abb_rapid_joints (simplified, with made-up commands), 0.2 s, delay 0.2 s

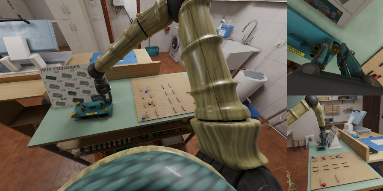R joints 128 11 47 108 -57 -53 63, 653 62 84, 0 -1 -100, 14 -99 1, 24. Torso joints 607. Base. Head -19 46. Camera 127 -28 597, 66 -23 -72, -33 -94 0
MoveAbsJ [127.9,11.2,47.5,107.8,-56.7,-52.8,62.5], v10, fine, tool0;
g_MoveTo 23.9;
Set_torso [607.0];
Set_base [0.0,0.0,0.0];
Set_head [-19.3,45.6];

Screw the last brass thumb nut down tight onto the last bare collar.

MoveAbsJ [129.2,9.8,45.8,107.9,-54.6,-51.1,72.8], v40, fine, tool0;
g_MoveTo 19.2;
Set_base [-0.1,0.1,0.0];
